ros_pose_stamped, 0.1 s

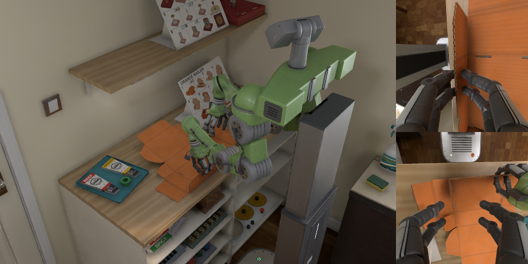R 460 -97 182, 0 11 -99, 1 99 11, 66, tips 19 -41 147, 18 41 146, -18 41 146, -18 -41 146. L 392 68 52, -35 0 -94, 94 -2 -35, 0, tips 19 4 145, 18 -9 146, -18 -7 145, -18 7 145. Base. Camera -558 1215 1357, 53 -61 -58, -76 -65 0
right_pose: {position: {x: 0.4603, y: -0.0972, z: 0.1819}, orientation: {x: -0.003, y: -0.999, z: -0.054, w: 0.001}}
right_gripper: {position: 0.0659}
right_thumb: {thumb_x: 0.0187, thumb_y: -0.0405, thumb_z: 0.1467}
right_index: {index_x: 0.0184, index_y: 0.0413, index_z: 0.1464}
right_middle: {middle_x: -0.0184, middle_y: 0.0409, middle_z: 0.1464}
right_ring: {ring_x: -0.0184, ring_y: -0.0411, ring_z: 0.1464}
left_pose: {position: {x: 0.3920, y: 0.0679, z: 0.0517}, orientation: {x: -0.702, y: -0.690, z: 0.126, w: 0.122}}
left_gripper: {position: 0.0000}
left_thumb: {thumb_x: 0.0187, thumb_y: 0.0043, thumb_z: 0.1448}
left_index: {index_x: 0.0184, index_y: -0.0085, index_z: 0.1456}
left_middle: {middle_x: -0.0184, middle_y: -0.0066, middle_z: 0.1451}
left_ring: {ring_x: -0.0184, ring_y: 0.0068, ring_z: 0.1453}
base: {forward: 0.0000, left: 0.0000, turn_left: 0.000}

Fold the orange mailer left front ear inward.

right_pose: {position: {x: 0.4564, y: -0.0963, z: 0.1752}, orientation: {x: 0.053, y: -0.997, z: -0.054, w: 0.005}}
right_gripper: {position: 0.0528}
right_thumb: {thumb_x: 0.0187, thumb_y: -0.0315, thumb_z: 0.1467}
right_index: {index_x: 0.0184, index_y: 0.0333, index_z: 0.1464}
right_middle: {middle_x: -0.0184, middle_y: 0.0329, middle_z: 0.1464}
right_ring: {ring_x: -0.0184, ring_y: -0.0331, ring_z: 0.1464}
left_pose: {position: {x: 0.3901, y: 0.0683, z: 0.0482}, orientation: {x: -0.704, y: -0.687, z: 0.127, w: 0.129}}
left_thumb: {thumb_x: 0.0184, thumb_y: -0.0181, thumb_z: 0.1307}
left_index: {index_x: 0.0194, index_y: 0.0277, index_z: 0.1204}
left_middle: {middle_x: -0.0174, middle_y: 0.0263, middle_z: 0.1222}
left_ring: {ring_x: -0.0174, ring_y: -0.0232, ring_z: 0.1283}
base: {forward: 0.0000, left: 0.0001, turn_left: 0.000}
